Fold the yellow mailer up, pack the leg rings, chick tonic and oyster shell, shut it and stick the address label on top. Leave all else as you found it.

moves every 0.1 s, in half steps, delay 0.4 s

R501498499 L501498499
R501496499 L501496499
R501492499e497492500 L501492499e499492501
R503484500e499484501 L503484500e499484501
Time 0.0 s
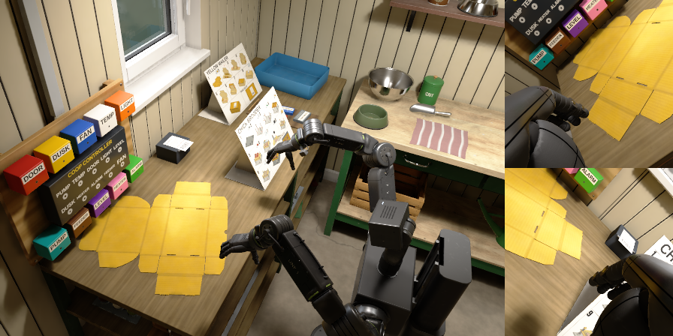C539 R541747558500600500407500536081t513490603i518589604m503590605r489590602l476588586e633730557 L504744445500600500593500463081t513510603i518411604m503410605r489410602l476412586e568727379

R503474500e499474501 L503474500e500474500
R503464500e499466501 L503464500e499466501
R501456499e499456501 L501456499e499456501
R501448499e497448500 L501448499e499450501
R501440499e497444497 L501440499e500446503
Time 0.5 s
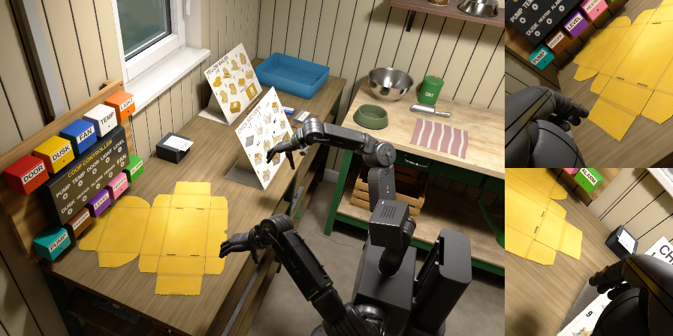C539 R541746558500600500407500536081t513490603i518589604m503590605r489590602l476588586e633729557 L504743445500600500593500463081t513510603i518411604m503410605r489410602l476412586e568726379

R503434497e496444496 L503434497e500444506
R503436497e494446497 L501436499e499446504
R501442499e497446500 L503442500e497446503
R501444499e497446500 L503444500e499446501
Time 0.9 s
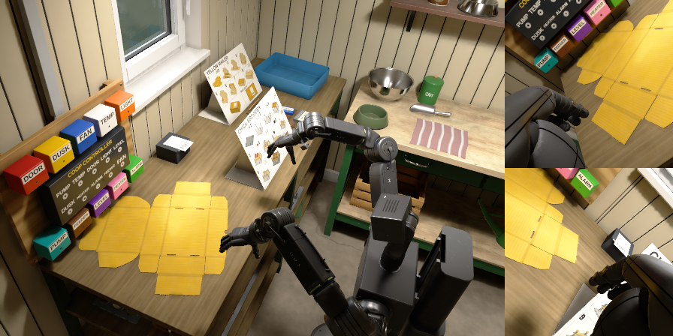C539 R541739558500600500407500536081t513490603i518589604m503590605r489590602l476588586e633723557 L504736445500600500593500463081t513510603i518411604m503410605r489410602l476412586e568719380

R503444500e499446499 L503444500e499446501
R503446500e500448500 L503446497e500448500
R503446500e497448500 L503446497e499448501
R501448499e499448501 L501448499e500448500
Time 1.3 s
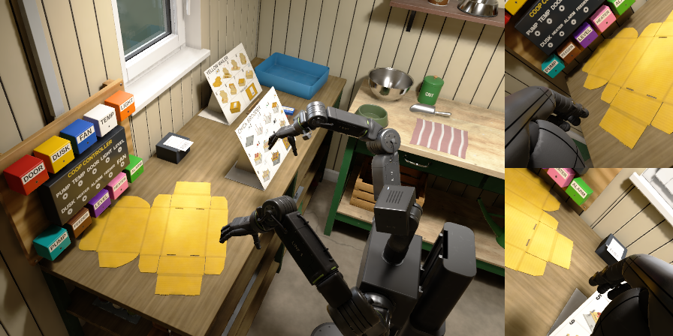C539 R542728558500600500407500536081t513490603i518589604m503590605r489590602l476588586e633713556 L504726445500600500593500463081t513510603i518411604m503410605r489410602l476412586e568710380

R501446499e497446500 L501446499e499446501
R501446499e499446501 L503448500e499446501
R501444499e499446499 L503444500e499446501
R503446497e497446500 L503446500e499446501
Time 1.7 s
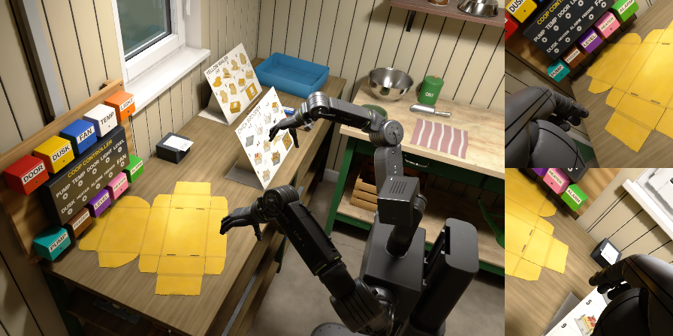C539 R542719558500600500407500536081t513490603i518589604m503590605r489590602l476588586e633704556 L504717445500600500593500463081t513510603i518411604m503410605r489410602l476412586e568701380

R503444497e499446499 L501442499e499446501
R503444500e499446501 L501446499e499446501
R503442500e497446500 L501442499e499446501
R503444500e497446500 L503446500e499446501
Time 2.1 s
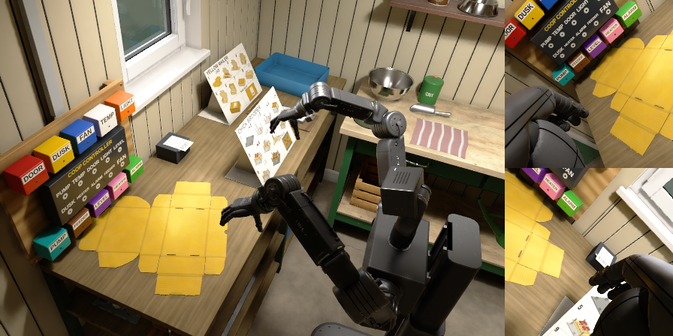C539 R541710558500600500407500536081t513490603i518589604m503590605r489590602l476588586e633695556 L504708445500600500593500463081t513510603i518411604m503410605r489410602l476412586e568691380

R501448499e499446501 L504446499e499448501
R501446499e499446499 L503446497e499446501
R501448499e499446501 L503446497e500448500
R503444497e497446500 L501446499e499446501
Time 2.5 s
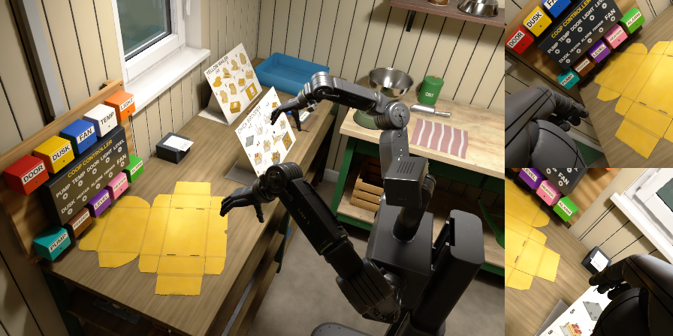C539 R541701558500600500407500536081t513490603i518589604m503590605r489590602l476588586e633686556 L504698445500600500593500463081t513510603i518411604m503410605r489410602l476412586e568682380

R504444499e499446501 L503446500e499446501
R504444499e497446500 L503444500e499446501
R503446500e497446500 L503444500e499446501
R501448499e497446500 L501446499e499446501
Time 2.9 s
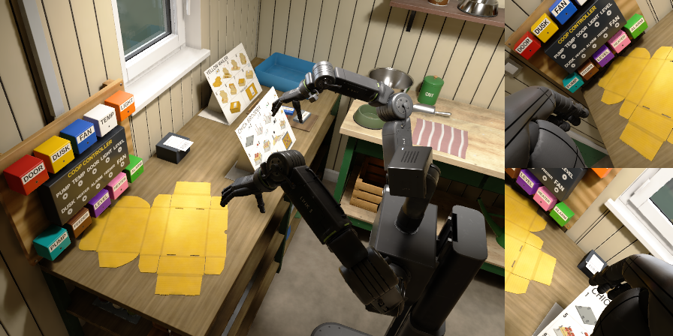C539 R541692558500600500407500536081t513490603i518589604m503590605r489590602l476588586e633677556 L504689445500600500593500463081t513510603i518411604m503410605r489410602l476412586e568673380

R501446499e497446500 L501446499e499446501
R501446499e497446500 L503446497e499446501
R501444499e497446500 L503444497e499446501
R503444497e497446500 L503446497e499446501
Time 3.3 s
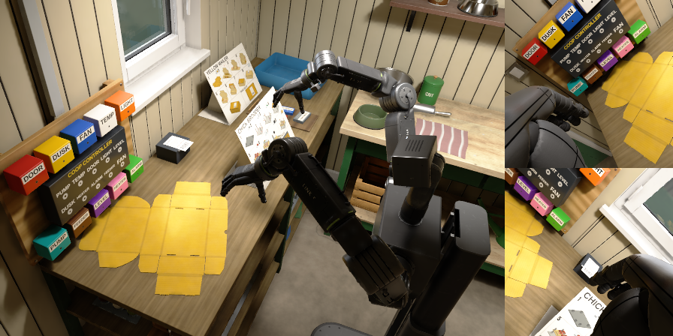C539 R542683558500600500407500536081t513490603i518589604m503590605r489590602l476588586e633668556 L504680445500600500593500463081t513510603i518411604m503410605r489410602l476412586e568664380

R504444499e497446500 L503446500e499448501
R504446499e500448500 L503448500e497448500
R503452500e500448503 L503450500e497448500
R501458499e501450504 L501458499e499450496
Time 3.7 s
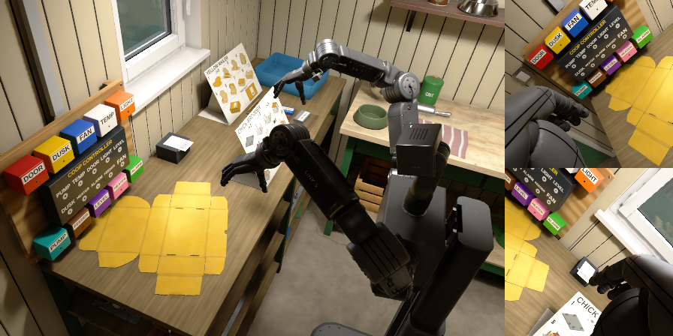C539 R541674558500600500407500536081t513490603i518589604m503590605r489590602l476588586e633658556 L504671445500600500593500463081t513510603i518411604m503410605r489410602l476412586e568655380

R501466499e500460503 L503466497e499460496
R501476499e499472501 L503476497e499472499
R504486499
hold
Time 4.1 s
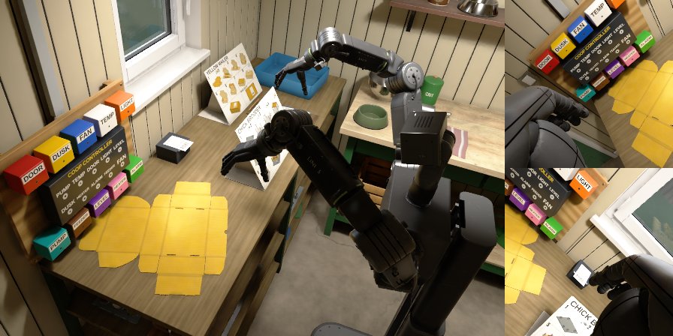C539 R542665558500600500407500536081t513490603i518589604m503590605r489590602l476588586e633649556 L504662445500600500593500463081t513510603i518411604m503410605r489410602l476412586e568646380

hold
hold
R501496499 B501501499
B504507497
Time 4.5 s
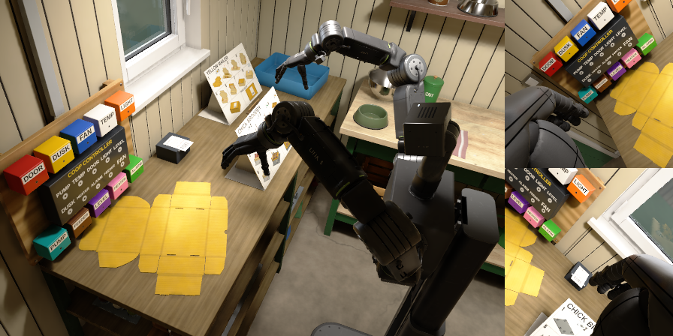C539 R541661558500600500407500536081t513490603i518589604m503590605r489590602l476588586e633644557 L504658445500600500593500463081t513510603i518411604m503410605r489410602l476412586e568640379

B510516492
B517526486
B524536481
B529544477
B533550474
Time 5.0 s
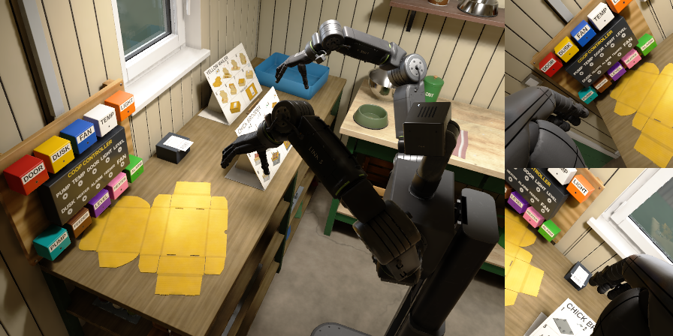C539 R542660558500600500407500537081t513490603i518589604m503590605r489590602l476588586e633644556 L504658446500600500593500463081t513510603i518411604m503410605r489410602l476412586e567640379

B536554471
L504496501 B538556470
B538556470
B537554471
